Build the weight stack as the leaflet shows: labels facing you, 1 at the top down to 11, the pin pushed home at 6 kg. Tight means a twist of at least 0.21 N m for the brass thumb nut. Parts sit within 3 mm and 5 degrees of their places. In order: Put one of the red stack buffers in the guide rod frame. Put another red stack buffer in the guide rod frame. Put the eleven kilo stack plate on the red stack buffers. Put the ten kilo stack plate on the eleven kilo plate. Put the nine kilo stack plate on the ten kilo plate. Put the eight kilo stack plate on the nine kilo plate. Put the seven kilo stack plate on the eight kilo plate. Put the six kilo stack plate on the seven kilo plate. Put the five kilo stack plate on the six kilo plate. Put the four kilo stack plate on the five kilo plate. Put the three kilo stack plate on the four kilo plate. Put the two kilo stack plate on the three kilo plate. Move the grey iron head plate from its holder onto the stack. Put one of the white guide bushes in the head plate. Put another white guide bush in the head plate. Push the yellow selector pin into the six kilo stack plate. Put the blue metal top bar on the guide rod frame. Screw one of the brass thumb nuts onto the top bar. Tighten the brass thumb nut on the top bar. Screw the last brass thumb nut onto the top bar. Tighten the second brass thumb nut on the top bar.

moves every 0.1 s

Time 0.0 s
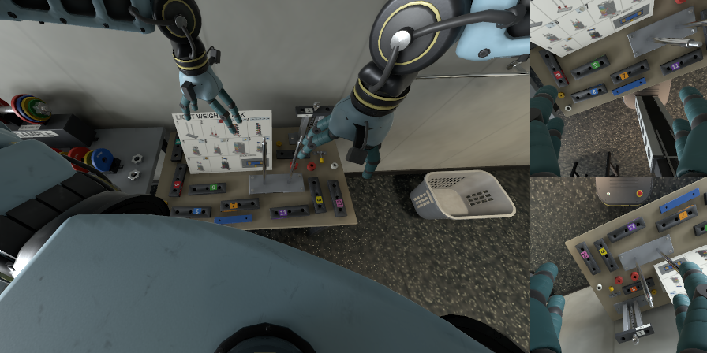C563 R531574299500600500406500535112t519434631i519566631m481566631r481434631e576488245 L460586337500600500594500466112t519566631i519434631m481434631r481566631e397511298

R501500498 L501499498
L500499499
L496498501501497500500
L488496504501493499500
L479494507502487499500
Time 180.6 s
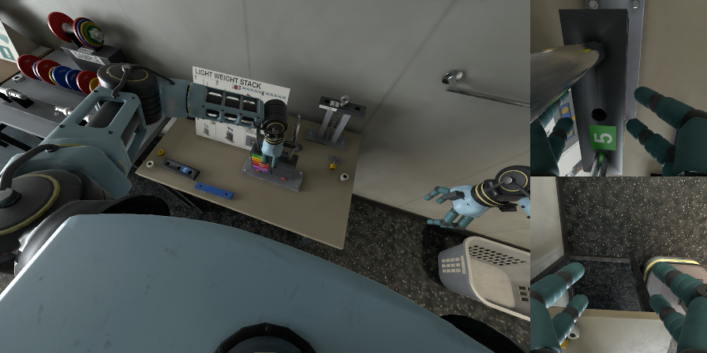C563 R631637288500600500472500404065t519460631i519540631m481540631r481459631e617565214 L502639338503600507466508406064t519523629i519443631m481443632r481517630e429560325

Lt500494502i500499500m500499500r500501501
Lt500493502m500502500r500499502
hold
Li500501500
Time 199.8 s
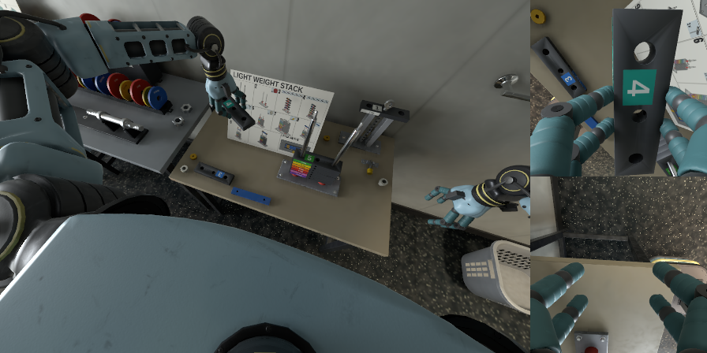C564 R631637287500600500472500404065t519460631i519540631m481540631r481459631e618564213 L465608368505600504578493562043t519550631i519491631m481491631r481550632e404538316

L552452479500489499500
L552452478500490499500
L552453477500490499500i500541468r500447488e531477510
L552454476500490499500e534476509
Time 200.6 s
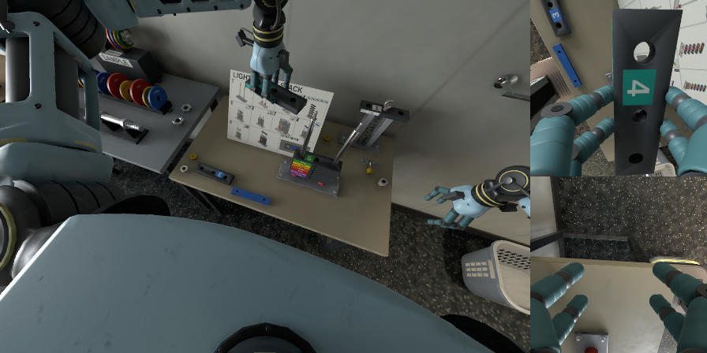C564 R631637287500600500472500404065t519460631i519540631m481540631r481459631e617564213 L500580353504600504561494579043t519550631i519491631m481491631r481550632e425524321

L552459472501490499500e545478499
L553461471501490499500
L554465469500490499500
L555469468500490499500
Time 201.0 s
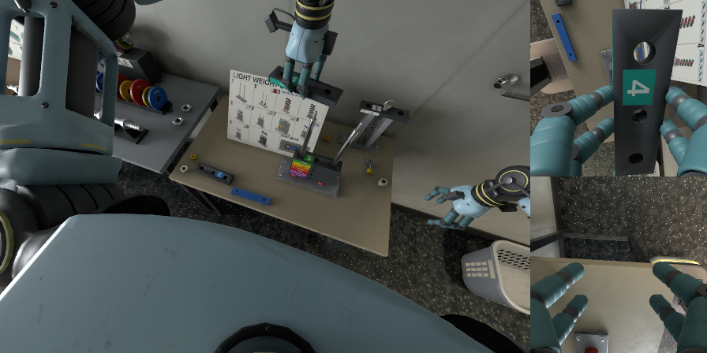C563 R631637287500600500472500404065t519460631i519540631m481540631r481459631e617564213 L518569344503600505552494585043t519550631i519491631m481491631r481550632e440518321

L554478467500489499500
L552488469501489499500
L543503473501490499500
L533515478501491498500
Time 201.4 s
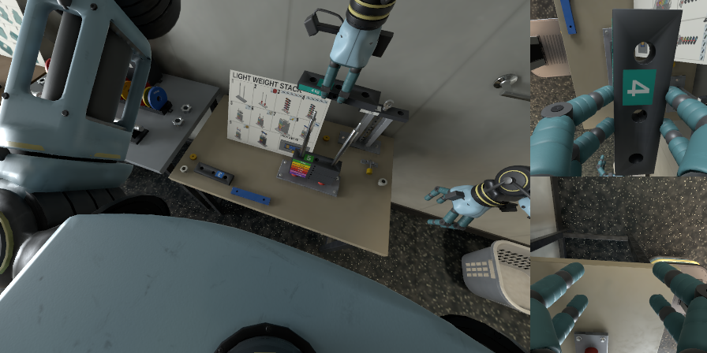C563 R631637287500600500472500404065t519460631i519540631m481540631r481459631e617564214 L535567334502600505541494591043t519550631i519491631m481491631r481550632e456515317

L521527485501492498500
L511533491501494498500
L504531496
L499524498
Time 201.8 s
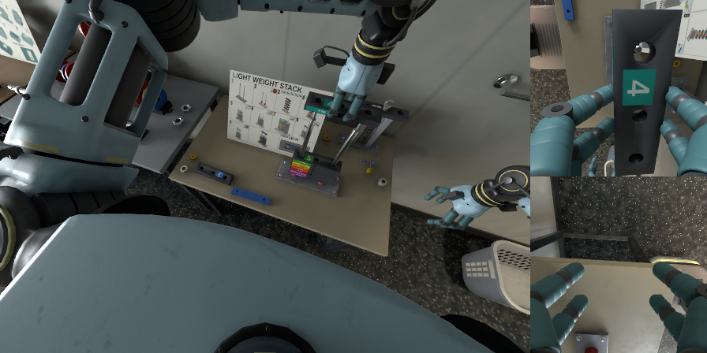C563 R631637287500600500472500404065t519460631i519540631m481540631r481459631e617564214 L540578331502600506535494594043t519550631i519491631m481491631r481550632e462519317

L498513499
hold
hold
L498497498500500500500
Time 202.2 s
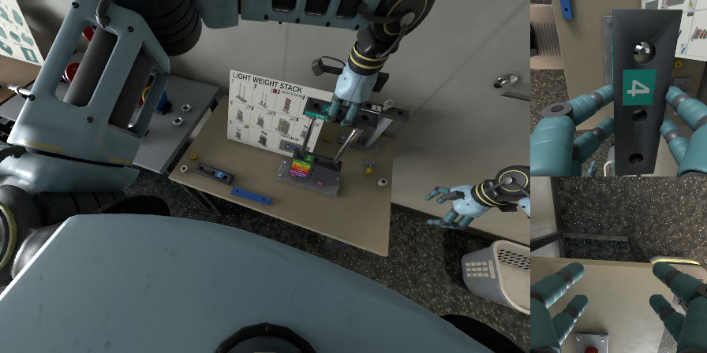C563 R631637287500600500472500404065t519460631i519540631m481540631r481459631e617564214 L540581331503600506535494594043t519550631i519491631m481491631r481550632e462520318

hold
hold
hold
L499499501
L500503502
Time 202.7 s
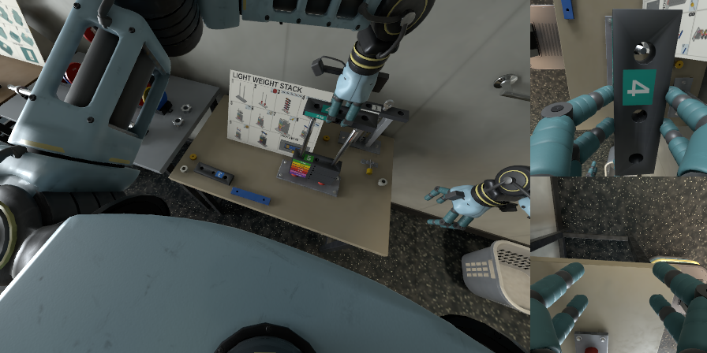C563 R631637287500600500472500404065t519460631i519540631m481540631r481459631e617564214 L540581331502600505535494594043t519550631i519491631m481491631r481550632e462521318

L500509502
L499513500
L498514499
L498512498
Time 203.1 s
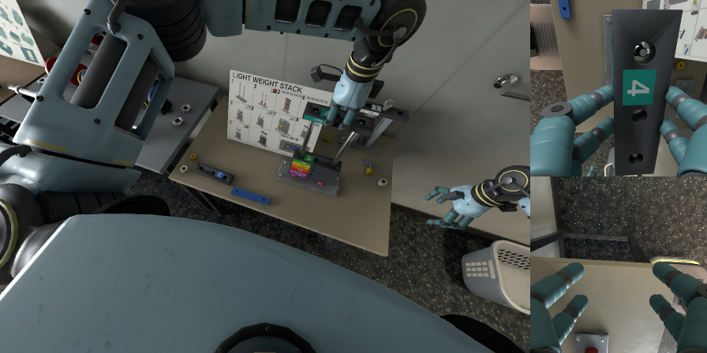C563 R631637287500600500472500404065t519460631i519540631m481540631r481459631e617564214 L540586332502600505535495594043t519550631i519491631m481491631r481550632e463523319

L498509499
L498507499
hold
L498500498
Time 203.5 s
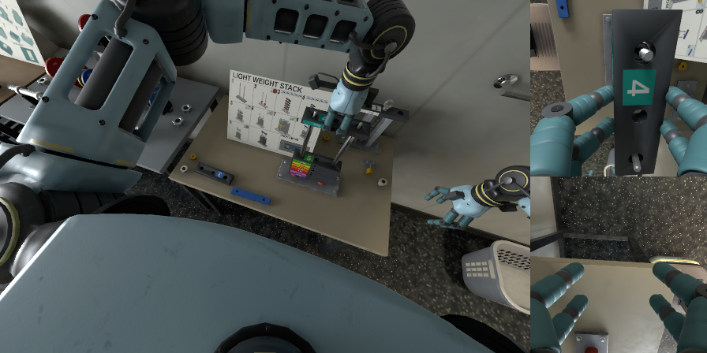C563 R631637287500600500472500404065t519460631i519540631m481540631r481459631e617564214 L540590332502600505535494594043t519550631i519491631m481491631r481550632e463525319

Lm500541467r500448488
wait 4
L497496499
hold
hold
hold
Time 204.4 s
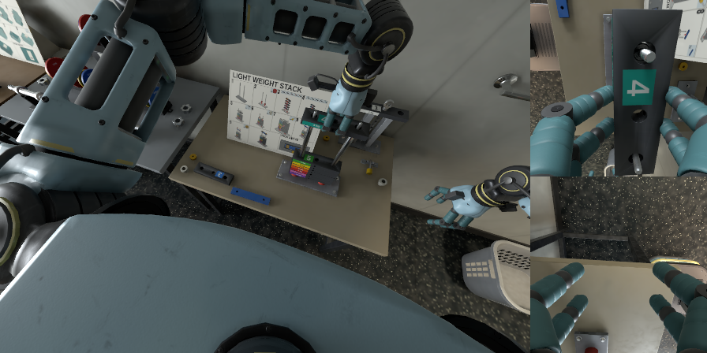C563 R631637287500600500472500404065t519460631i519540631m481540631r481459631e617564214 L540590332502600505535494594043t519550631i519490631m481491631r481550631e462525319

L497507498
L497520498e504507501
L497539499e506516503
L497553499501500500500e509524504
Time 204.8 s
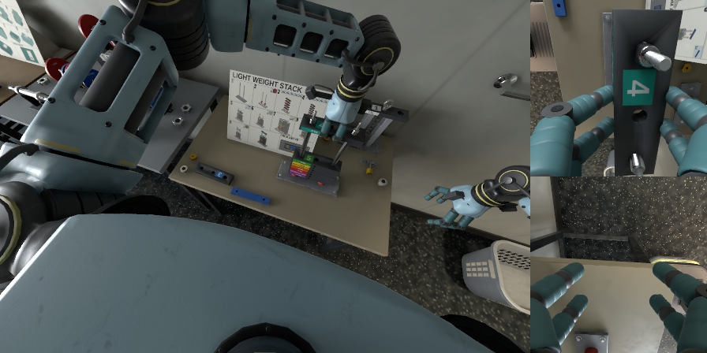C563 R631637287500600500472500404065t519460631i519540631m481540631r481459631e617564214 L540598332502600505535494594043t519550631i519490631m481491631r481550631e463527320

L497561499e510529504
L497564499e512533503
L497564499e512533501
L497562498e512532499
